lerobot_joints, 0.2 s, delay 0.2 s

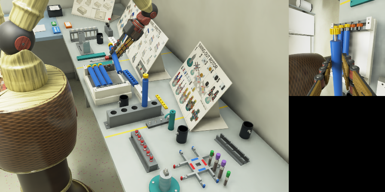R joints -21 37 26 76 18 79 97, 472 262 219, -64 8 -76, 76 10 -64, 26. Torso joints 338. Base. Camera 121 -1006 886, 31 75 -59, 93 -36 3
{"j1.pos": -21.0, "j2.pos": 36.6, "j3.pos": 26.0, "j4.pos": 75.5, "j5.pos": 18.3, "j6.pos": 79.0, "j7.pos": 97.3, "grip.pos": 20, "t1.pos": 338.1, "forward.pos": 0.0, "left.pos": 0.0, "turn_left.pos": 0.0}

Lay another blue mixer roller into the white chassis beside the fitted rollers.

{"j1.pos": -28.9, "j2.pos": 50.7, "j3.pos": 23.1, "j4.pos": 65.0, "j5.pos": 13.1, "j6.pos": 85.6, "j7.pos": 108.4, "grip.pos": 13, "t1.pos": 338.1, "forward.pos": 0.0, "left.pos": -0.1, "turn_left.pos": 0.0}
